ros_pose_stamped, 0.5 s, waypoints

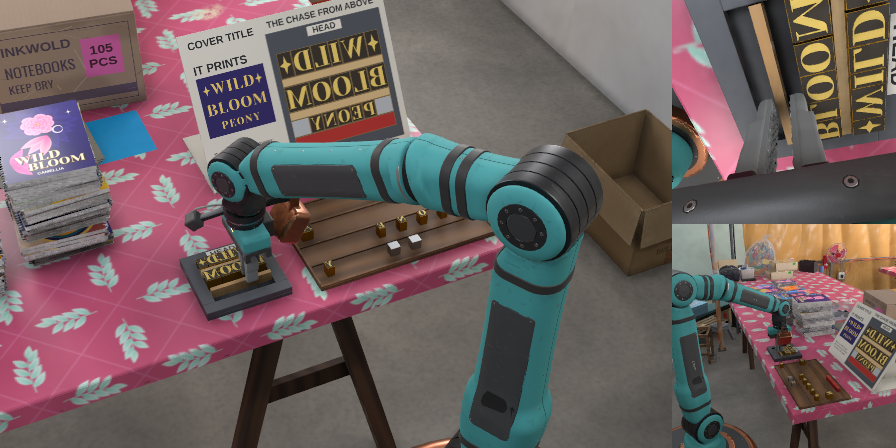R 476 242 40, 1 0 -100, 100 3 1, 12. Camera -857 647 1378, 69 -29 -66, -40 -92 -1
pose: {position: {x: 0.4763, y: 0.2423, z: 0.0401}, orientation: {x: 0.698, y: 0.716, z: 0.000, w: 0.003}}
gripper: {position: 0.0119}

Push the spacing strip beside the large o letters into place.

pose: {position: {x: 0.5029, y: 0.2562, z: 0.0530}, orientation: {x: 0.699, y: 0.713, z: 0.033, w: 0.032}}
gripper: {position: 0.0818}
